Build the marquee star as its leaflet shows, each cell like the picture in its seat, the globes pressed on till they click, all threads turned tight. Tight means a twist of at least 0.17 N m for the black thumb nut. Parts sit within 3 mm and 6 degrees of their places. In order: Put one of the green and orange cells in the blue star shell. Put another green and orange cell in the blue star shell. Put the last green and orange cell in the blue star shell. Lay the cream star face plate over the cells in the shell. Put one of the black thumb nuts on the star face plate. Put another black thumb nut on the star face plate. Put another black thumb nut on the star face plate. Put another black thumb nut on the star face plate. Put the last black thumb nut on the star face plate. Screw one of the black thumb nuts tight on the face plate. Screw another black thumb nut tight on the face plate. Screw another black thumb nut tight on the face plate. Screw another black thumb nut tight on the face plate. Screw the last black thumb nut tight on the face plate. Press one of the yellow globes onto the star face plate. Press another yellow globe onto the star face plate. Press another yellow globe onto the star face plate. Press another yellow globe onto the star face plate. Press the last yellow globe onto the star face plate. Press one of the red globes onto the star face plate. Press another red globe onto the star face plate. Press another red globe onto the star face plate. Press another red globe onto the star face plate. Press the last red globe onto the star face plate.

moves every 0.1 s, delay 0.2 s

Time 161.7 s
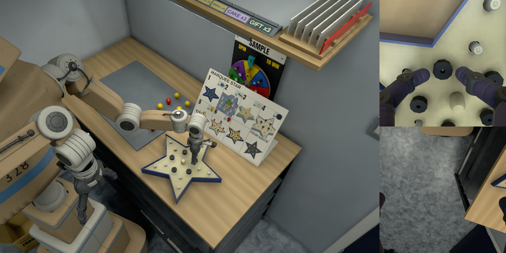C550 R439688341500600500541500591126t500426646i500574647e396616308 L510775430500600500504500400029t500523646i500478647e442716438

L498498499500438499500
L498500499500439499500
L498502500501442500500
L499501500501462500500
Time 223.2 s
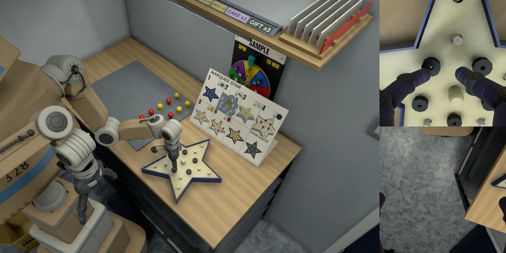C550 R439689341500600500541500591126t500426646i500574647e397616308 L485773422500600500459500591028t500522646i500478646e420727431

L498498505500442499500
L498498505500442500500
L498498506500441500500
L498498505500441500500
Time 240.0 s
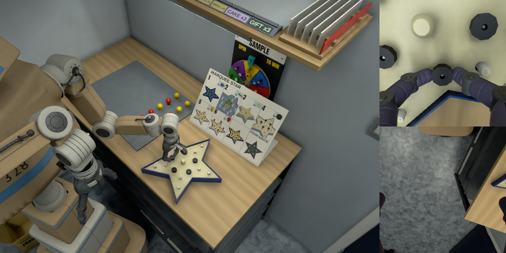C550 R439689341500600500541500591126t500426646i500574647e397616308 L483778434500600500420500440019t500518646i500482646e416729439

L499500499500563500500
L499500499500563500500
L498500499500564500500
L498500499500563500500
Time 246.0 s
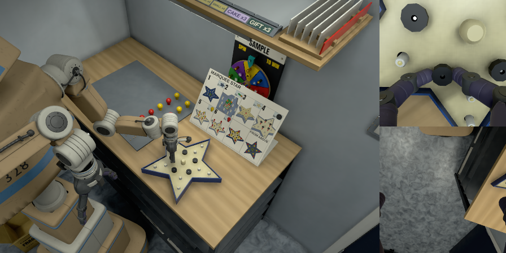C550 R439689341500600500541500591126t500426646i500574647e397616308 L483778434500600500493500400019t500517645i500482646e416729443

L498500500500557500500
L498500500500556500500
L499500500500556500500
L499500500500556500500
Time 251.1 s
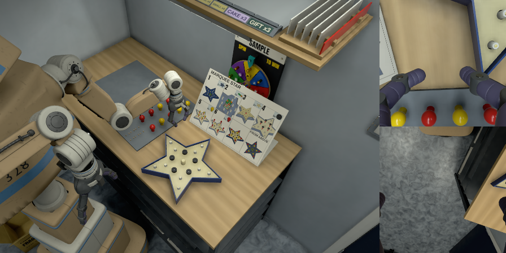C550 R439688341500600500541500591126t500426646i500574647e396616307 L492762477519597487441501419039t500528646i500472646e428725445

L492493528497447481500
L490495530501449484500
L490496530503452487500
L491500525503463492500
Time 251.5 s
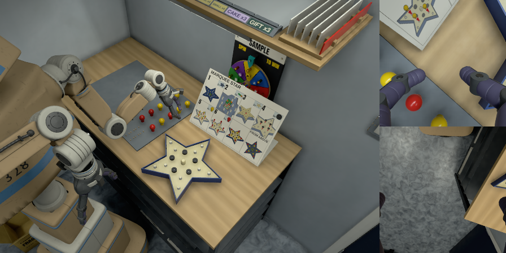C550 R439689341500600500541500591126t500426646i500574647e397616308 L489760491549587511522500403039t500527646i500472646e420728436

L493503517502476496500
L496503509501487499500
hold
L499499499
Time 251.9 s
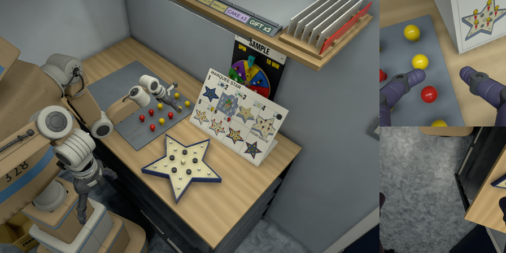C550 R439688341500600500541500591126t500426646i500574647e397616308 L487761498547584528551500414039t500528646i500472646e407731445

hold
B499499500
B494493500
B485483500
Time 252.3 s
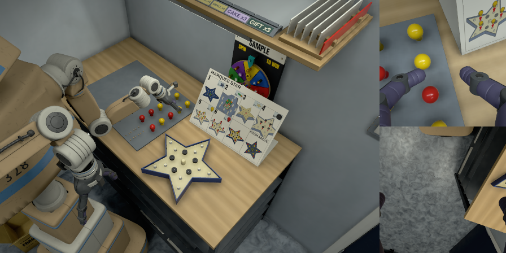C550 R439689341500600500541500591126t500426646i500574647e396616307 L487761498547584528551500414039t500527646i500472646e407732445

B475473500
B470467500
B470468501
B477476501
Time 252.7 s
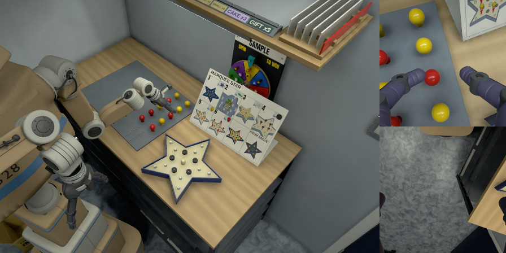C550 R427688336500600500541500591126t500426646i500574647e384616301 L475761493547584528551500414039t500527646i500472646e394732440

B488487500
hold
hold
hold
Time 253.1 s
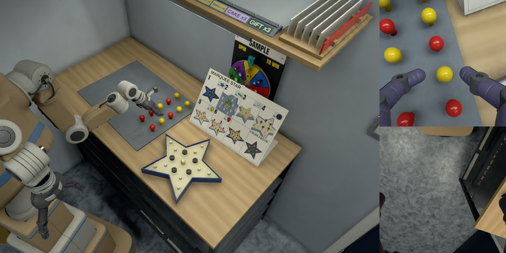C550 R418688332500600500541500591126t500426646i500574647e377616300 L466761490547584528551500414039t500527646i500472646e387731437

hold
hold
hold
hold
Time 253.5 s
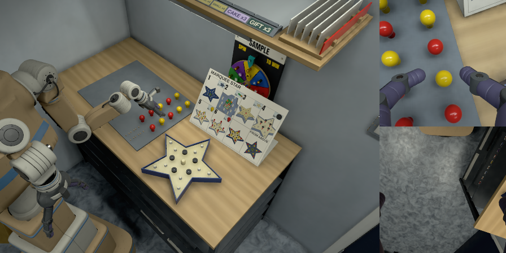C550 R419688332500600500541500591126t500426646i500574647e376616299 L467761490547584528551500414039t500528646i500472646e387732437

hold
R499501499 L499500500
R497506499e500508500 L498505499e503507499
R497514499e500516501 L498514499e506515499
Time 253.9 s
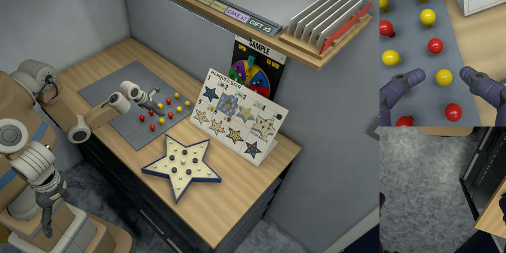C550 R419689333500600500541500591126t500426646i500574647e377616299 L467761490547584528551500414039t500527646i500472646e387731437

R497521499e500522502 L498521499e507521498
R498521499e500522502 L499520500e507521500
R498515500e500518502 L499514500e506517501
R498507500 L499506499e505509502
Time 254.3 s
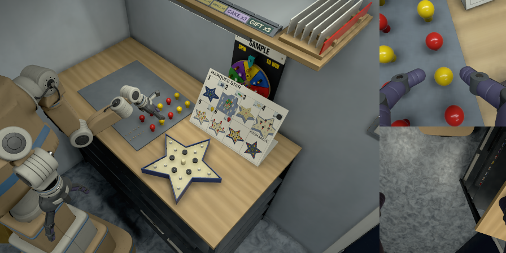C550 R419697332500600500541500591126t500426646i500574647e377624299 L467770490547584528551500414039t500527646i500472646e389739435

hold
L498498500
hold
hold
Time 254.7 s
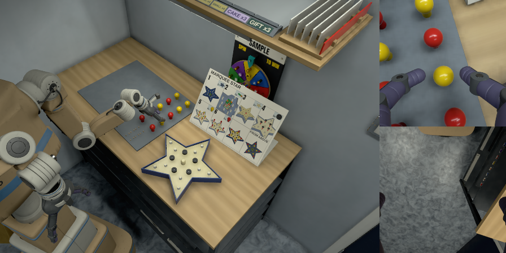C550 R419698333500600500541500591126t500426646i500574647e377626299 L467771490547584528551500414039t500527646i500472646e390741435

L499506500500499500500
L500514500
L500517499
L499515499t500494499i500505500
R498499499 L498510500
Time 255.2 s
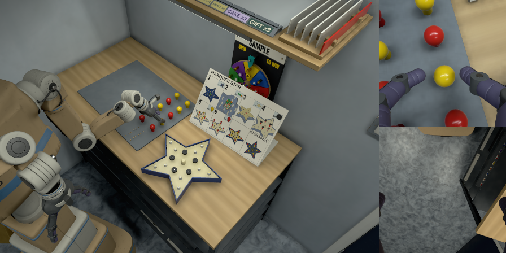C550 R419698333500600500541500591126t500426646i500574647e377626299 L467775490547584528551500414039t500527646i500472646e393740430

Lt500494500
Lt500496500i500504500
Lt500496500i500504500
Lt500501500i500504500
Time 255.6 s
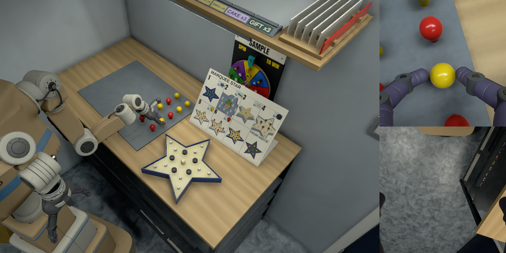C550 R419698333500600500541500591126t500426646i500574647e377626299 L467779490547584528551500414028t500522646i500477646e394740427

Lt500497499i500504499
L499497499t500492497i500511496
L499491499t500486495i500517493
L500482497500501500500i500518493
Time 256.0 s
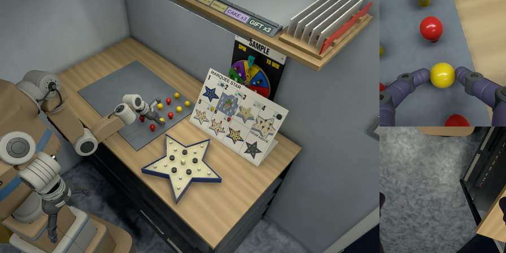C550 R419698333500600500541500591126t500426646i500574647e377626299 L467778490547584528551500414026t500521646i500479647e394740427

L504474485500504500500t500487495i500518493
L508471471500507500500
L512474456500511500500
L515480445499515500500
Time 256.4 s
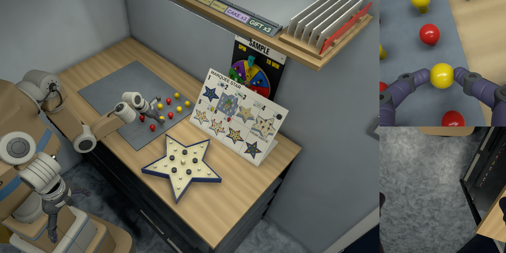C550 R419698333500600500541500591126t500426646i500574647e377626299 L469771486548584527549500413023t500519645i500480646e389741437

L517487441499517500500
L518491438499518500500
L519494439499519500500
L519496438499520499500
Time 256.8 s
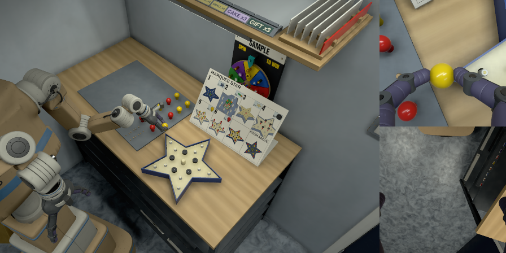C550 R419698333500600500541500591126t500426646i500574647e377626299 L475765464552584517530501405023t500519645i500480646e387740447

L519497438499520499500
L518497439499519499500
L518498440499518500500
L518500441500516500500
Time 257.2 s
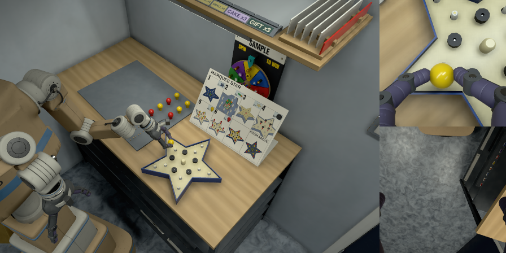C550 R419698332500600500541500591126t500426646i500574647e377626299 L483764439554584502503500400023t500519645i500480646e393740437

L516502446500513499500
L513504452499510499500
L508506466499506499500
L504507481500504500500
